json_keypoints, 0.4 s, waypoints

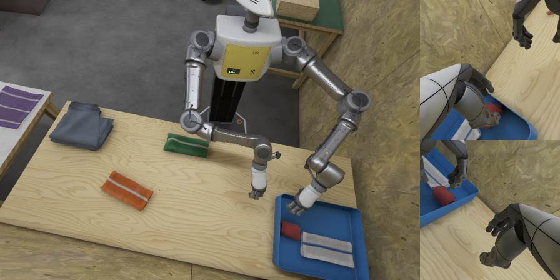R 729 58 203, 6 -3 -100, 100 1 6, 45, tips 14 20 134, 25 81 135, 6 81 135, -12 82 131. L 794 238 202, 6 -3 -100, -77 64 -6, 45, tips 14 -20 134, 25 -81 135, 6 -81 135, -11 -82 131. Base. Camera 920 -233 1150, -42 7 -90, 0 100 8
{"right": {"points": [721.3, 61.9, 322.5, 696.2, 58.2, 200.8, 761.4, 58.8, 204.8], "thumb": [13.5, 19.9, 134.0], "index": [24.6, 81.4, 135.1], "middle": [6.2, 81.4, 135.3], "ring": [-11.5, 82.1, 131.1]}, "left": {"points": [786.3, 240.9, 321.7, 768.6, 258.2, 199.9, 818.5, 216.9, 204.1], "thumb": [13.6, -20.2, 133.9], "index": [25.0, -81.4, 135.0], "middle": [6.2, -81.3, 135.0], "ring": [-11.4, -81.7, 131.2]}, "base": [0.0, 0.0, 0.000]}

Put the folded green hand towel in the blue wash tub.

{"right": {"points": [721.3, 61.9, 322.5, 696.0, 58.2, 200.7, 761.7, 58.8, 204.9], "thumb": [13.6, 19.1, 133.8], "index": [24.7, 82.1, 134.8], "middle": [6.3, 82.1, 135.1], "ring": [-11.2, 81.7, 131.4]}, "left": {"points": [785.3, 241.6, 321.7, 767.4, 259.2, 199.8, 818.0, 217.4, 204.1], "thumb": [13.4, -20.2, 134.0], "index": [25.1, -81.7, 135.0], "middle": [6.3, -82.1, 135.1], "ring": [-11.3, -82.1, 131.7]}, "base": [-98.4, -69.9, -0.066]}
